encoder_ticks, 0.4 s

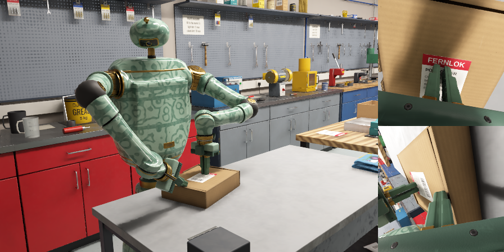R joints 98 36 -147 98 -154 -38 140, 380 -111 77, -15 81 -57, 11 -56 -82, 0. L joints 67 23 -91 115 93 -106 46, 335 40 77, 3 -4 -100, 98 19 2, 6. Torso joints 382. Base. Camera 1314 -855 525, -75 63 -19, 65 76 -4
3166,2460,378,3162,291,1619,3643,0,2807,2309,1009,3352,3107,841,2577,6,382,0,0,2048

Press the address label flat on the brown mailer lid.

3164,2458,379,3160,290,1624,3642,0,2809,2263,1003,3322,3109,840,2594,8,381,0,0,2048
